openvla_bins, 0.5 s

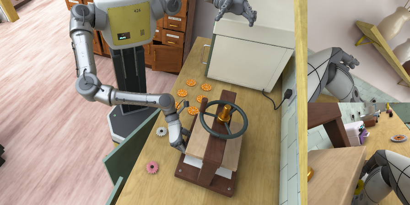R 169 201 934, 71 63 32, -38 72 -58, 26, tips 13 19 134, 17 74 135, 7 48 71, -11 45 63. L 303 -320 803, -30 78 -55, -94 -15 30, 104, tips 9 10 133, 25 -112 135, 6 -113 135, -11 -113 131. Camera 1801, -2 -65 -76

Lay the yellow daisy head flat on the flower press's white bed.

132 131 129 128 128 128 27 128 125 128 128 130 129 128 128 129 128 128 129 128 128 128 128 128 128 255 128 128 128 128 128 128 128 128 128 128 128 128
